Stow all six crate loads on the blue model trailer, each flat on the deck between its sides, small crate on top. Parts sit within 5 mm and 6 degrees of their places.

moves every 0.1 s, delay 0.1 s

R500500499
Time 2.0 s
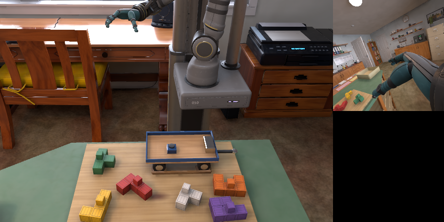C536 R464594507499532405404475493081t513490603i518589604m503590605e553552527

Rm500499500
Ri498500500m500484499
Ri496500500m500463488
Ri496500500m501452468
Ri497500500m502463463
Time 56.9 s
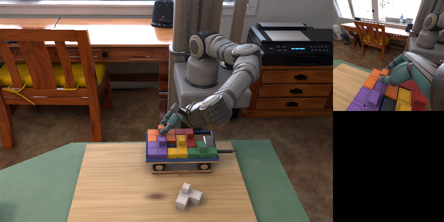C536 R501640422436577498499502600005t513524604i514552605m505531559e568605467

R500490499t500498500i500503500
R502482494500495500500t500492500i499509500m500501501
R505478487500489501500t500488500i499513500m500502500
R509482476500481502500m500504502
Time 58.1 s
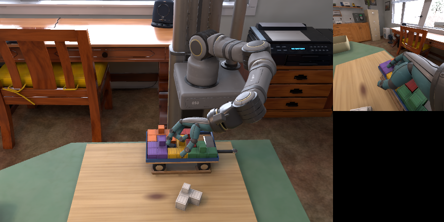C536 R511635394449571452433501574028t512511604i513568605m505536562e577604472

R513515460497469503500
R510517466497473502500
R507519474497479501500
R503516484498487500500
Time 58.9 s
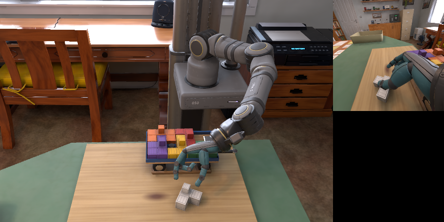C536 R517644376472567432408500538028t512511604i513568605m505536562e580606474

R499500500500500500500
hold
R499501500t500504500i500497500
R499507500t500506500i500495500
R499514500500500501500i500495500
R499518500t500504500i500495500
R499517500t500504500i500494500
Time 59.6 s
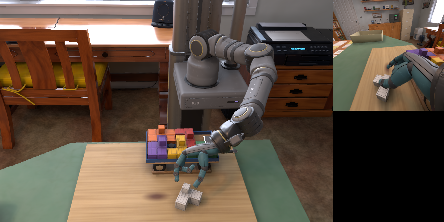C536 R517647376472567432408500538022t512516604i513564606m505536562e580608474

R499512500t500504500
R499508500t500504500i500494500
Rt500504500i500494500
Rt500504500i500494500
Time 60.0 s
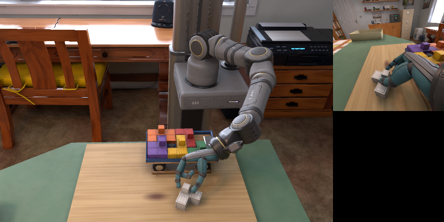C536 R517652376471567432408499538015t513520604i513558606m505536562e581610473

Rt500504500i500494500
Rt500504500i500494500
Rt500504500i501493500
Rt500502500i500496499
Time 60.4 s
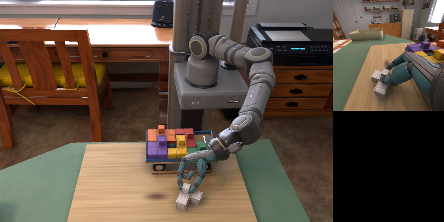C536 R517652376471567432408499538008t513523605i513552606m505536562e580611473

Rt500507498i501493497m500500499
Rt501512496i502489495m500500497
Rt501513496i502488496
Rm500497499
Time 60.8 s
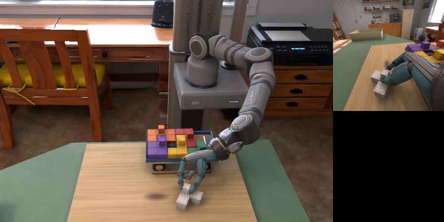C536 R517652376471567432408499538007t513524605i513550605m505537561e580611473

Rm500497499
Ri502488496
Rm500497499
hold
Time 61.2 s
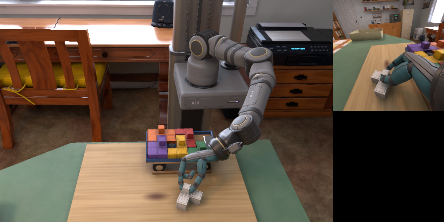C536 R517652376471567432408499538005t512524604i513550606m505534559e580611473

hold
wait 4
R499494500
R499486501
R500473504500499500500
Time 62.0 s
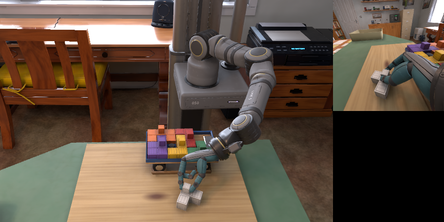C536 R517651376471567432408499538004t512524604i513550606m505532559e580610473

R501461509500498500500
R504452519499495500500
R505449530499493500500
R508455543500490500500
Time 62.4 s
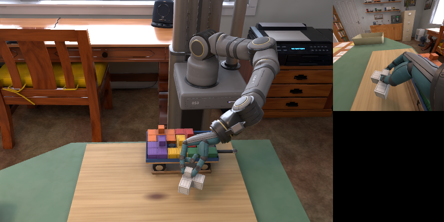C536 R518637380474567430406500535004t512524604i513550606m505532559e583603477

R509464552500488500500
R511475559500486500500
R511484563500485499500
R512493565500485500500
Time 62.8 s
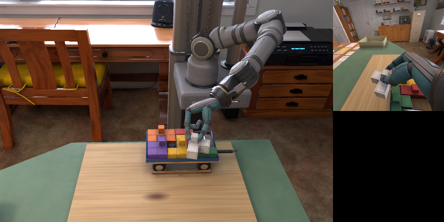C536 R522625399485566426402500520004t512524604i513550606m505532559e591586495

R511500563500485500500
R509506553501487500500
R507509540501490500500
R504509524
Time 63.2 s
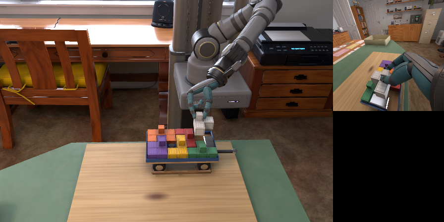C536 R527625420499566425400500502004t512524604i513550606m505532559e592575519

R502508512500497500500
hold
hold
hold
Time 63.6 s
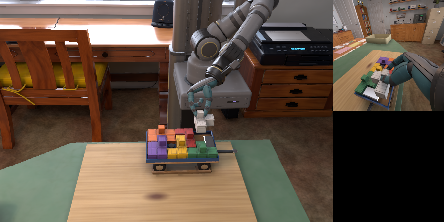C536 R528627424502566425400500498004t512524604i513550606m505532559e591573526

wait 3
R499500499
hold
hold
R499505499500501500500
R499511499
R499515499
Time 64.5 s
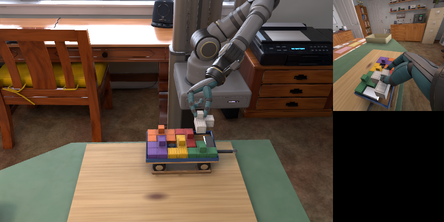C536 R528628424501566425400500499004t512524604i513550606m505532559e591573525

R499516499
R499514499
R499512499
R499512500
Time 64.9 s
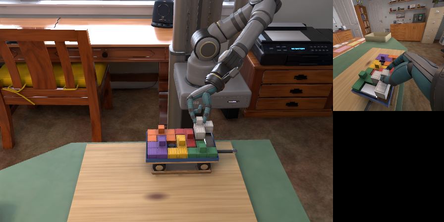C536 R528634424501566425400500499004t512524604i513550606m505532559e592575523

R498513500
R498513500
R499512499
R499510499
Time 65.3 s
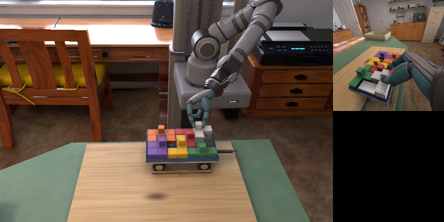C536 R528638424501566425400500499004t512524604i513550606m505532559e593576520

R499507499
R499504500
R500502500
hold
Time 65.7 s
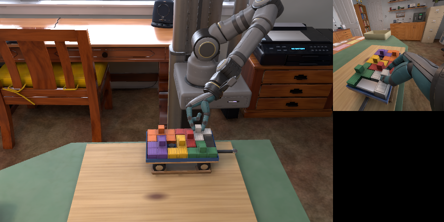C536 R527641424501566425400500499004t512524604i513550606m505532559e594577519

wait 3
R499500499
hold
Rt501511497i502489496m500499501e503504500
Rt501505499i501495499
Rt500499500i500501500m500500499
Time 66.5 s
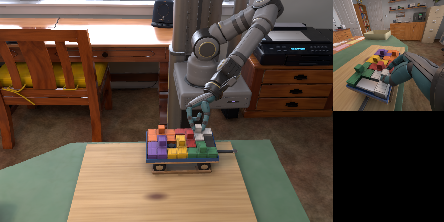C536 R528641424501566425400500499003t513524604i514550606m505531560e594578519

R499499499m500501499
Rt500498500i500502500
R499496500t500498500i499502500
R499492500t500496500i499504500
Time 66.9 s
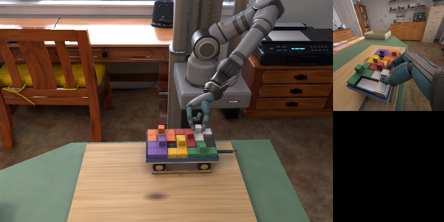C536 R528640424501566425400500499007t513522604i513552606m505532559e594578519

R499484500t500491500i499511499m500502502
R499476500t500486500i500515499
R500466503t500483500i500518499m500502501
R500458508t500482500i500518500m500503502
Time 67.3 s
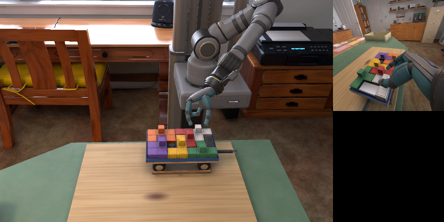C536 R528634424501566425400500499024t512512605i513564605m505533561e594577521

R501453514t500487500i500514500
R502452521t500494500
R503457524
R502464524e504513530
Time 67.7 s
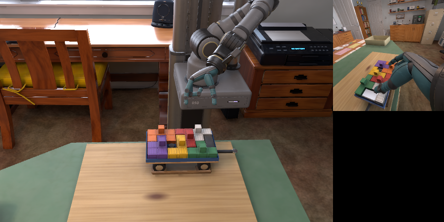C536 R528618430501566425400500499048t512497605i513580605m505536562e593576532

R502474518
R501484511
R500492505
hold
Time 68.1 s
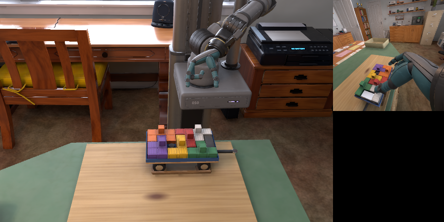C536 R529609436501566425400500499048t512498605i513581605m505536562e594580541

R499499500
hold
hold
hold
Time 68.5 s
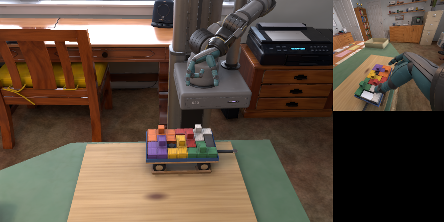C536 R529609437501566425400500499048t512498605i513581605m505536562e594580542

hold
hold
hold
hold
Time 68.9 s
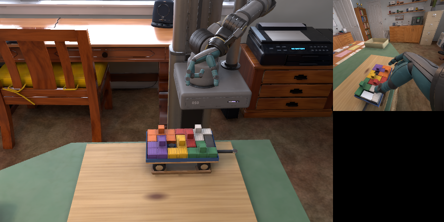C536 R529609437501566425400500499048t512498605i513581605m505536562e594580542

done
